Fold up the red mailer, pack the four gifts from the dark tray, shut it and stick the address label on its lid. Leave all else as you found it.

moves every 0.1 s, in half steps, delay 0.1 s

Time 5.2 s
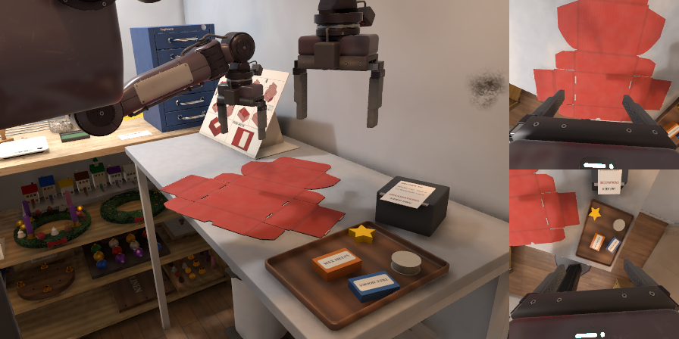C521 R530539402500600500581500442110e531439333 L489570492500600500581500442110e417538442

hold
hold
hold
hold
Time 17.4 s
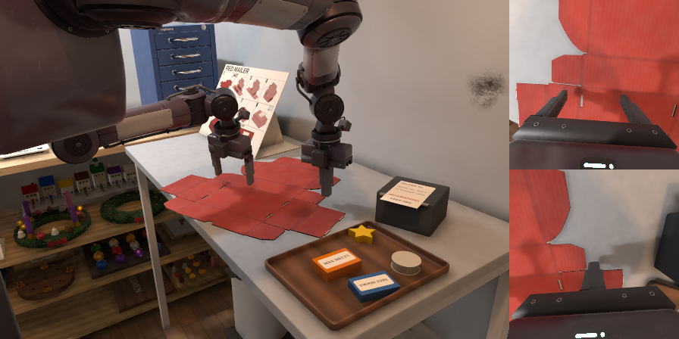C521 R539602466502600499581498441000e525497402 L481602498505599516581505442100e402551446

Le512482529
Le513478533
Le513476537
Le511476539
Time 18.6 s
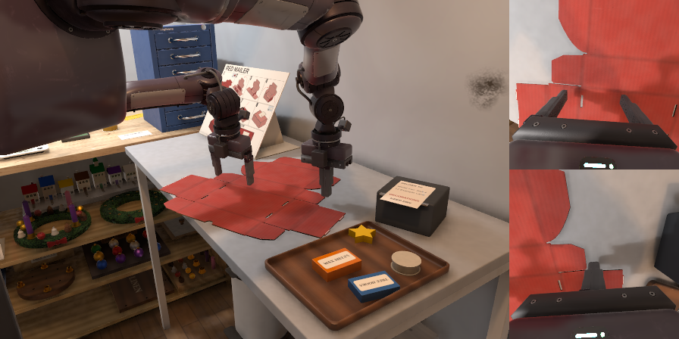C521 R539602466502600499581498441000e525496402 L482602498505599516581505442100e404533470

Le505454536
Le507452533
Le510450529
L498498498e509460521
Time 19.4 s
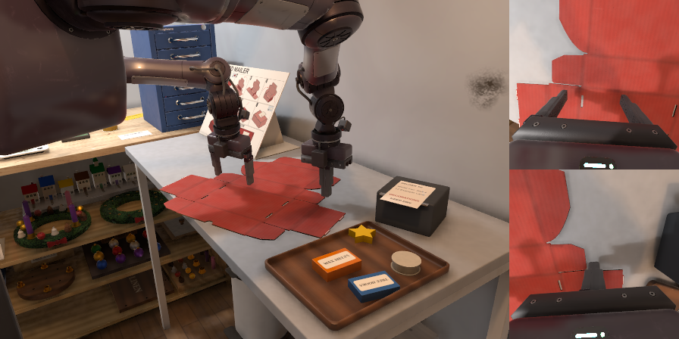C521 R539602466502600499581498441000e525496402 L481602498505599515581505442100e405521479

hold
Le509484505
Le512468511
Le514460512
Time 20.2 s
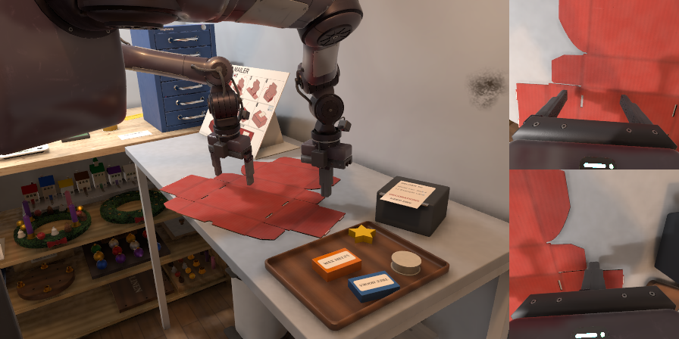C521 R539602466502600499581498441000e525496402 L481602498505599515581505442100e408509483

Le520460501
Le522460499
Le524460497
Le524462495
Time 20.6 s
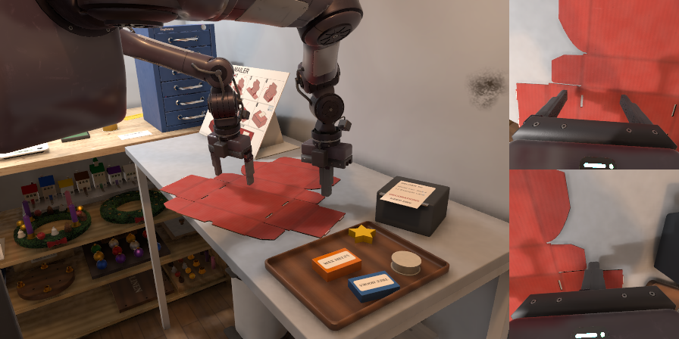C521 R539602466502600499581498441000e525496402 L481602498505599516581505442100e412499484

hold
hold
hold
hold
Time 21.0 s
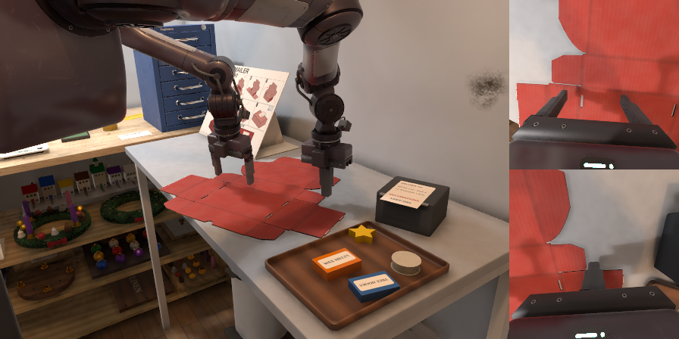C521 R539602466502600499581498441000e525496402 L481602498505599515581505442100e413496484

L498500498499544504500e510486497
L500502498497586508500
L502502498495600511500
L500504498493602511500
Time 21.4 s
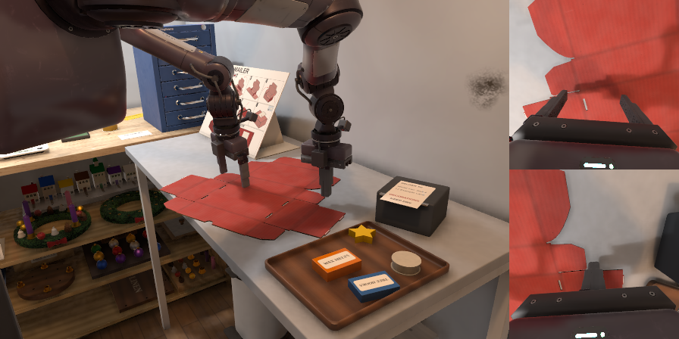C521 R539602466502600499581498441000e525496402 L482602498506599511550507414100e414493484

L498504500495602511500
L498504498495602511500e520510485
L498502500495602511500e520520483
L496502499495596509500e522520483
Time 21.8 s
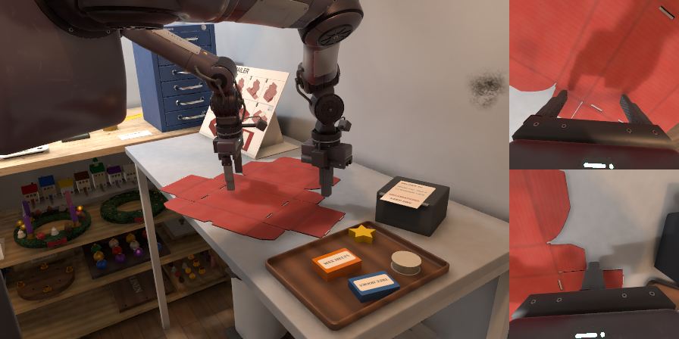C521 R539602466502600499581498441000e525496402 L482604498502600502465503406100e419493481

L496500499497560506500
L495500497498520502500
hold
hold
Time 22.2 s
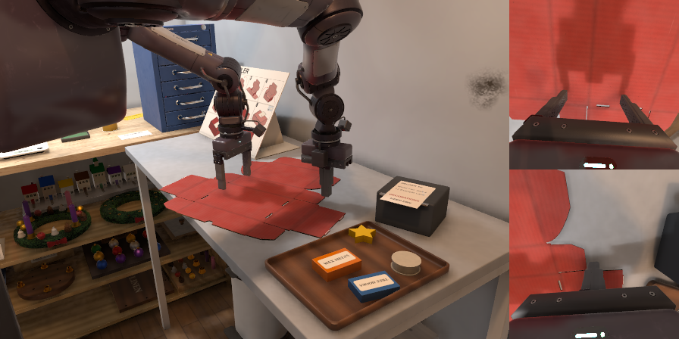C521 R539602466502600499581498441000e525495402 L482604498500600500441500419100e420493480

R495510497500498500500 L496512499
R494522497 L496528499
R495518497 L496534499
R498504498 L498530498
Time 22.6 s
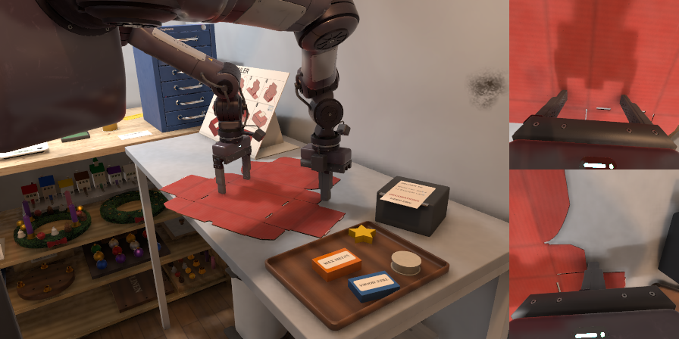C521 R539606466502600499581498442000e523498403 L481607498500600500442500419100e421496479

L498530498
hold
R503504504500500502500
hold
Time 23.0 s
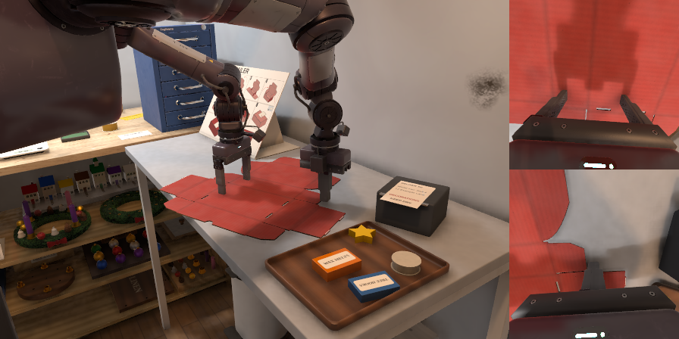C521 R538606466501600499581499442000e523498404 L481607498500600500442500419100e422497478

R500500502
R501500504 L496528499
R503502504
R501512504 L498526498
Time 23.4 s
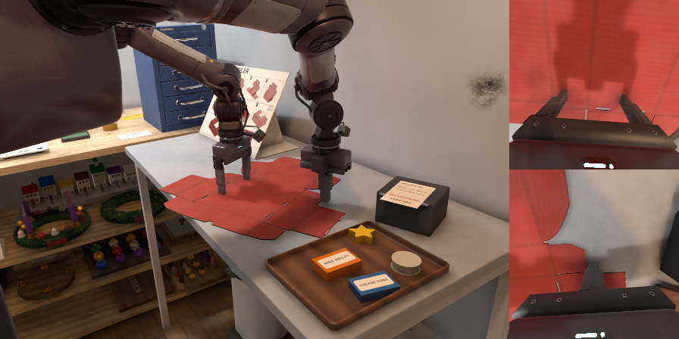C521 R539606466501600499581499442000e522499404 L481607498500600500442500419100e422497478

R499518504
R491512507
R487502510
R483502510
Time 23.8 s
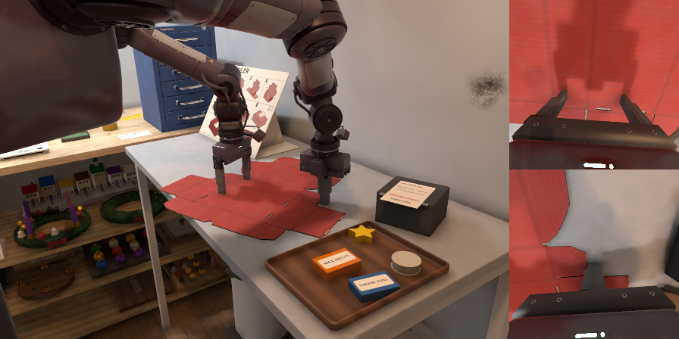C521 R538608467501600499581499442000e520501406 L481607498500600500442500419100e422497478

R485498510
R486492512 L498526498
R484484512
R482474513503498504500
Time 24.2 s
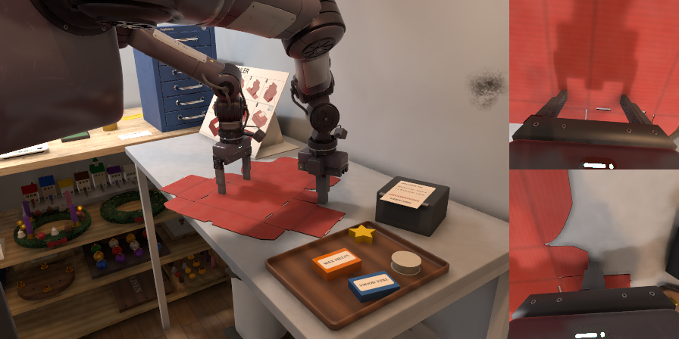C521 R537607467502600499581497441000e520500406 L481607498499600500442500419100e422497478

R480470515505498505500
R476468517508500511500
R471466522512500516500
R463468527515498520500
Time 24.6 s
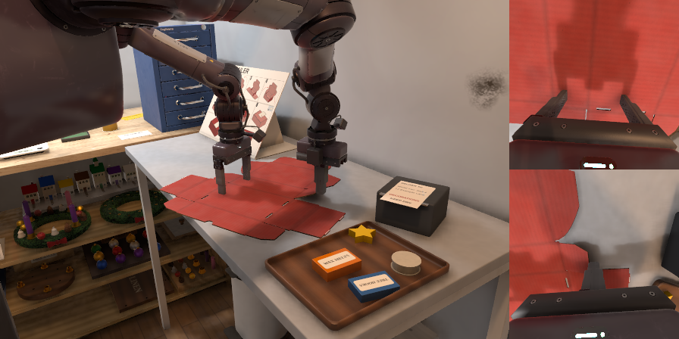C521 R535599469497600503581504441000e525496402 L481607498500600500442500419100e422497478

R458474530515498522500
R452482535515498522500
R456488532513500520500
R456498534515500518500e502508498
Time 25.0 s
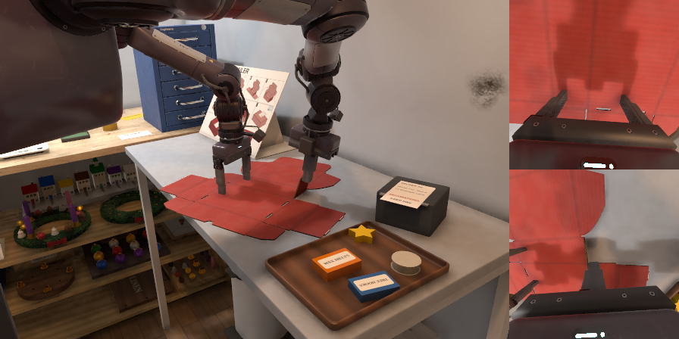C521 R526595476481597513579523443000e527496399 L481607498500600500442500419100e422497478

R454512535515500518500e496518503
R456524532513500518500
R460534530510500515500
R467538525508500511500
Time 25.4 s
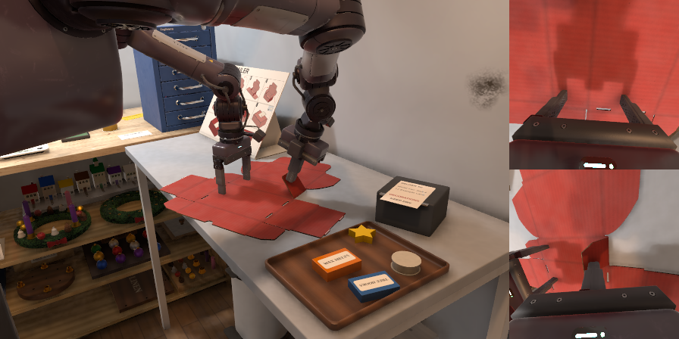C521 R517599482469592522575538446000e525501400 L481607498500600500442500419100e422497478

R476538517505500509500
R486526512
hold
R511484492497500494500
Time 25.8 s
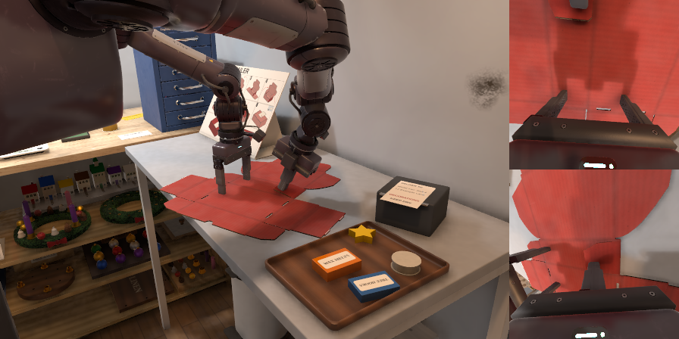C521 R513605485465591525574542447000e522506402 L481607498500600500442500419100e422497478

R533464475490500485500
R561460457483500476500
R577470441480500472500e521452491
R571488415483500476500e536460465
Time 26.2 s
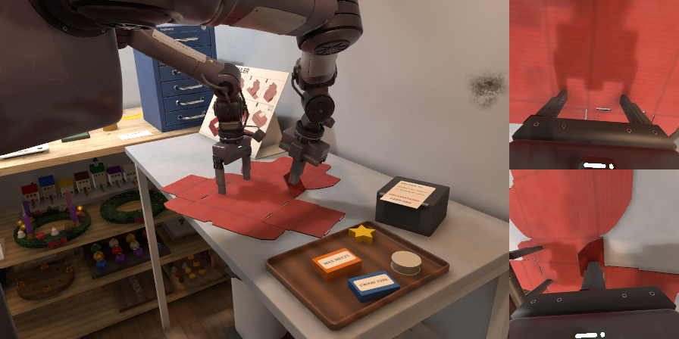C521 R525597476480597515579525444000e527497399 L481607498500600500442500419100e422497478

R558502391485500482500e548472439
R552510380488500486500
R550514380488500486500
R545524385488500484500
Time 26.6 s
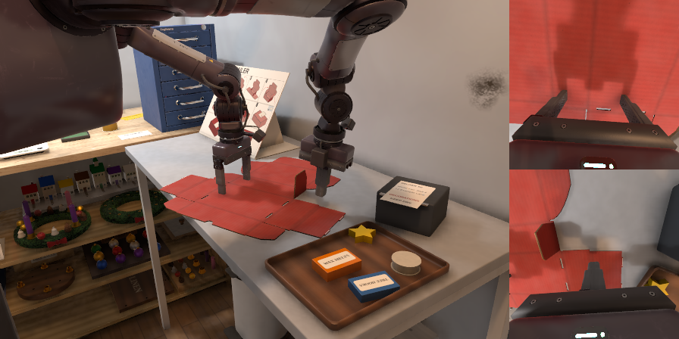C521 R537599450493600505581509442000e538492383 L481607498500600500442500419100e422497478

R534534398488500484500
R520536439490500489500e506504483
R506530483 Le499522494
R499524504
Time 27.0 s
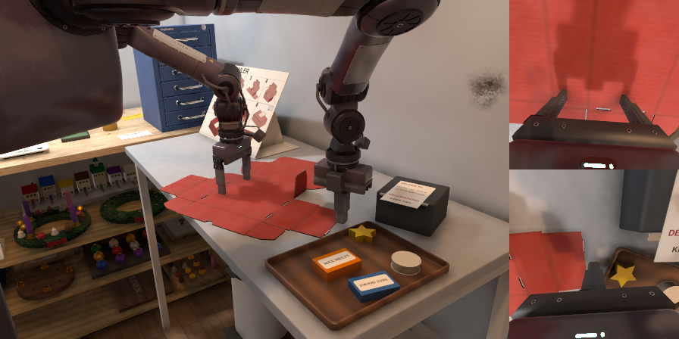C521 R542605436501600500581499442000e540493377 L482607498500600500442500419100e422498478

R496522503
R493512507
R487504512
R484502514
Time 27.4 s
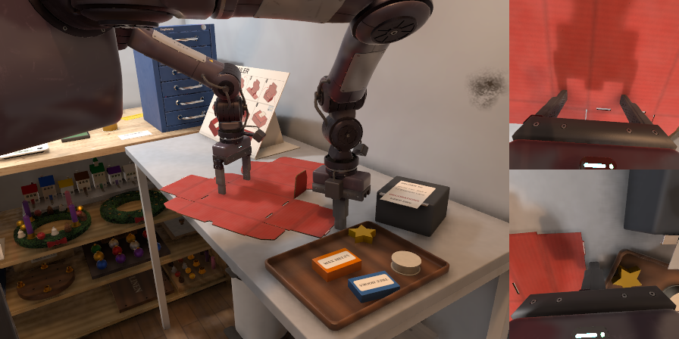C521 R541608437502600499581498442000e540495378 L482607498500600500442500419100e422498478

R482500515
R487492512
R487482510
R486474512503498504500
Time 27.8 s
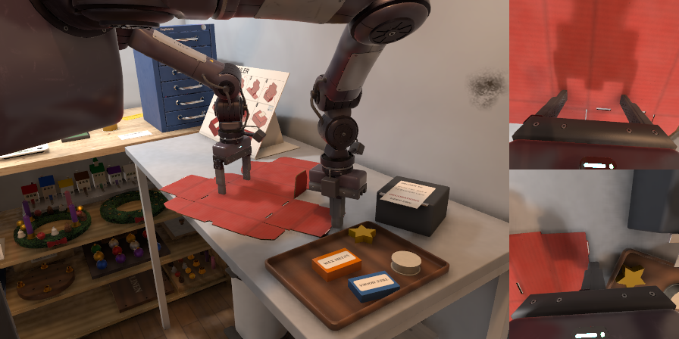C521 R540607437502600499581497441000e539494379 L482607498500600500442500419100e422498478

R484470514505498505500
R478466517505500507500
R475464522507500509500
R469466524508498511500e503482495
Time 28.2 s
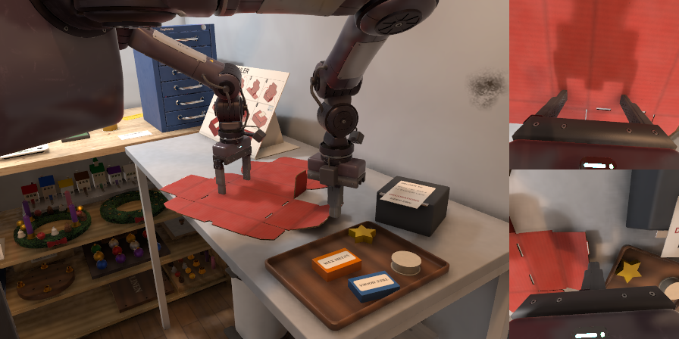C521 R539600438500600500581500441000e540492377 L481607498500600500442500419100e422498478

R464470529508498511500
R458476534505500509500
R454486535505500507500
R456494532
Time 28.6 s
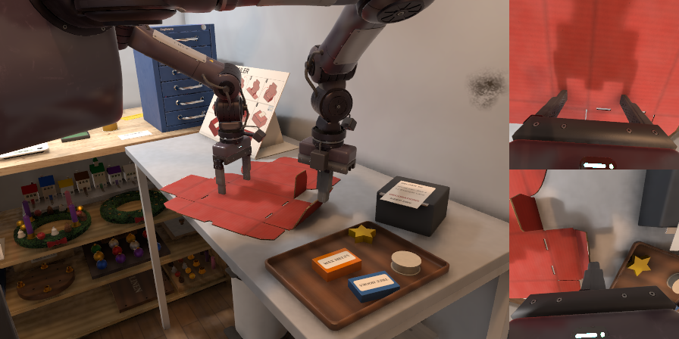C521 R532594443494600504581507442000e541488376 L482607498500600500442500419100e422498478

R467498525
R502486500497500496500
R527474474495494493500
R487482465495464493500
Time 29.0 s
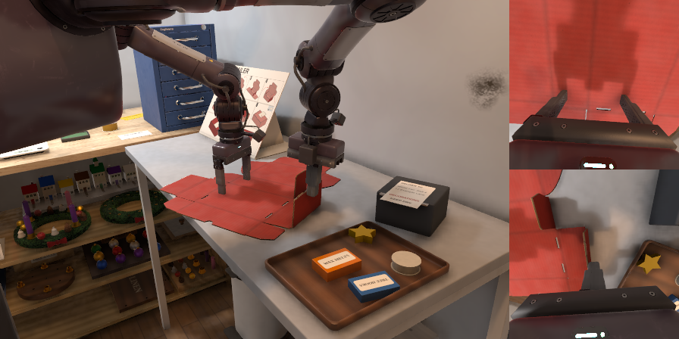C521 R530590444496600503582505443000e540487377 L482607498500600500442500419100e422498478

R431498465497434494500e500480502
R403506467499420496500e494484513
R397506472499418496500e491488523
R394512478498418498500
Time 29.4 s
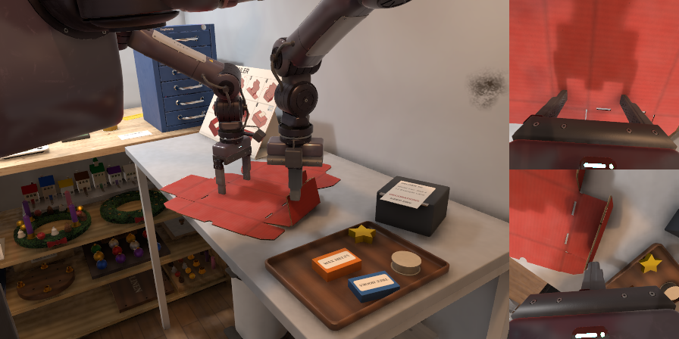C521 R512591436499600501600501496000e540483379 L482607498500600500442500419100e422498478

R392520493498418500500
R390528505498418500500
R389530517500420500500e451510587
R386534520498420502500
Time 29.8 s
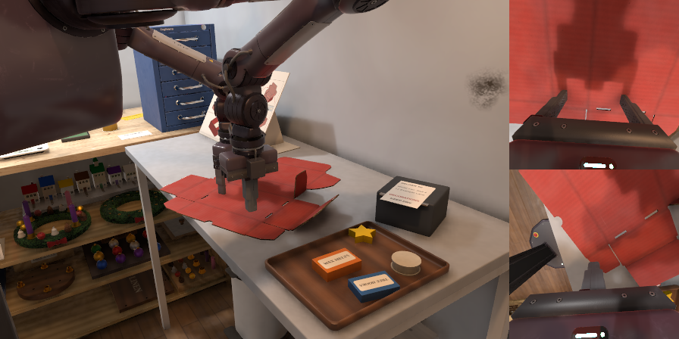C521 R488596436499600500583501555000e532485394 L482607498500600500442500419100e422498478

R394534521498426502500
R435540513500454500500
R480544505500484500500
R502528500
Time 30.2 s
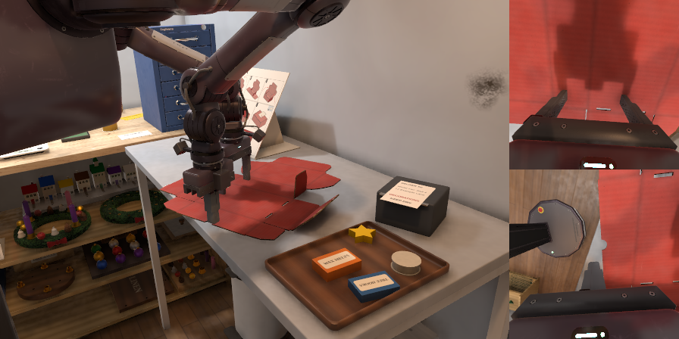C521 R472605439500600498558502582000e522491406 L482607498500600500442500419100e422498478

hold
hold
hold
R500502502
hold
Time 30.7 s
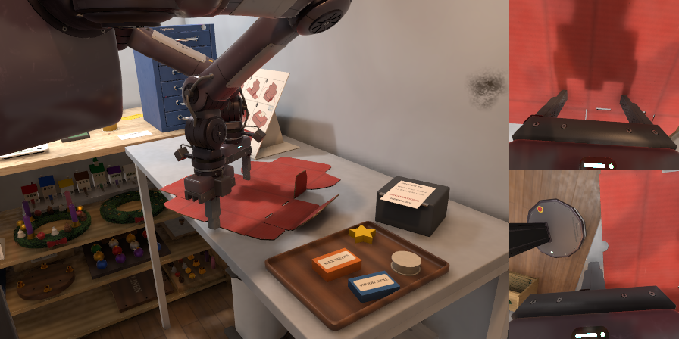C521 R473606439499600499558502581000e522492406 L482607498500600500442500419100e422498478

R500506502
R500514502
R503516504
R508508511
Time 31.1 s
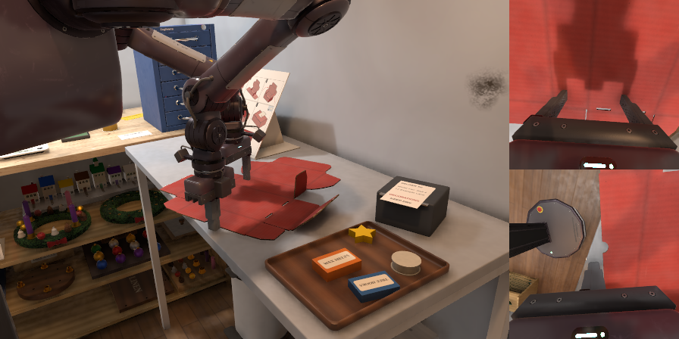C521 R473608439499600498558502581000e521493406 L482607498500600500442500419100e422498478

R510502515
R510500515
R508496513
R508488511502502500500
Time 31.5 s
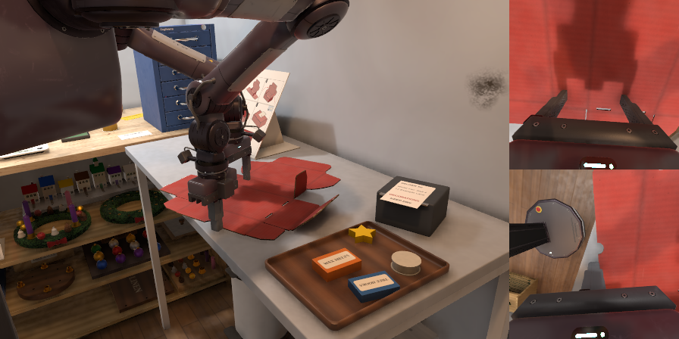C521 R474608441499600498558502581000e521493407 L482607498500600500442500419100e422498478

R508478513e506480497
R508470515504500497500e504472499
R509466519509500495500
R511462523515500492500
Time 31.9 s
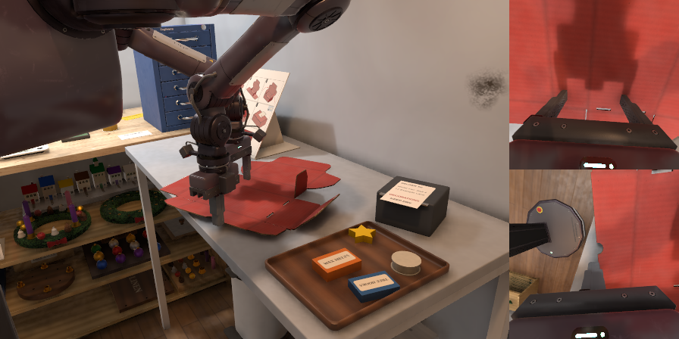C521 R475603442499600499558501581000e522489406 L482607499500600500442500418100e422498478

R516462530517500490500
R521464537516502488500
R526468545517502490500
R531478548513500492500
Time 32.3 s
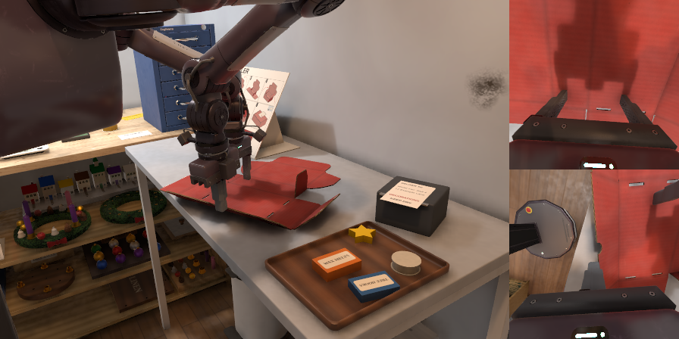C521 R478596446507599508558489581000e523484405 L482607499500600500443500418100e422498478

R533492552
R535506552e493496507
R533514548
R530520542
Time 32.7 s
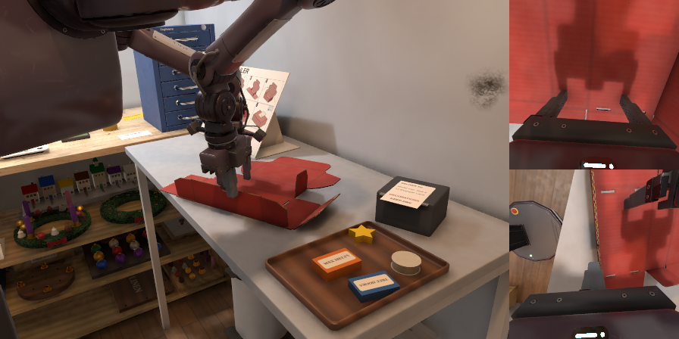C521 R485594456509599512558485580000e522483406 L482607499500600500443500418100e422498478

R525522533
R517522522
R500510498498500500500
R475488465494500503500
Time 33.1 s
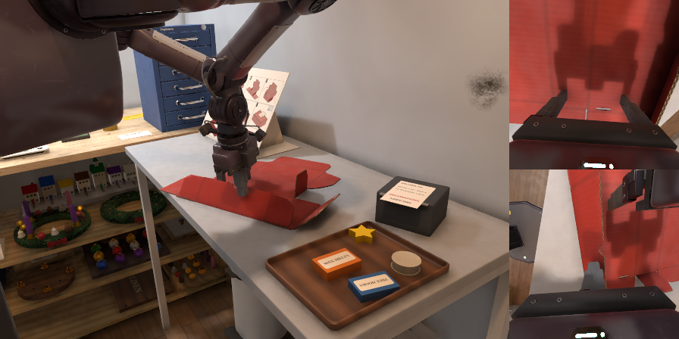C521 R489598462509599513558484580000e521485407 L482607499500600500443500418100e422498478

R458482441491500507500
R450494430487500510500e509496491
R477506422485500510500e519500479
R531512415489500508500e542498452
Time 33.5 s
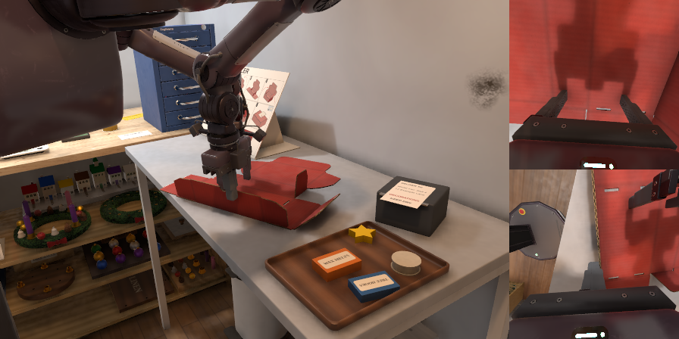C521 R481596449503600505558494581000e524484404 L482607499500600500443500418100e422498478

R575516413493500505500e565506416
R594516420497500505500e569516398
R588514451e550524410 Le501518494
R573506500e522514455
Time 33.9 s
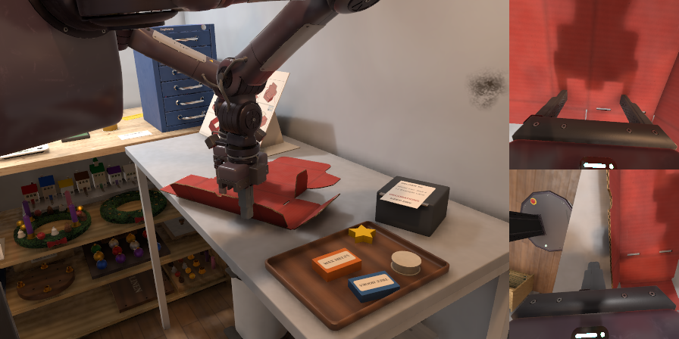C521 R497599431500600501558500581000e538487384 L482607499500600500443500418100e422498478

R552500539e498506502
R531498562
R510498569
R487502568500500500500
